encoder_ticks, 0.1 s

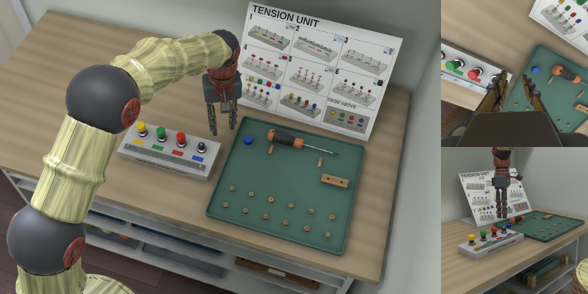R joints -8 20 26 78 0 55 -38, 659 89 103, -1 0 -100, 71 -70 -1, 35. Torso joints 141. Camera 35 -401 1153, 44 35 -83, 60 -80 -3
1959,2279,2345,2940,2053,2678,1617,35,141

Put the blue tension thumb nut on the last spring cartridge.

1970,2291,2340,2925,2049,2682,1392,35,141
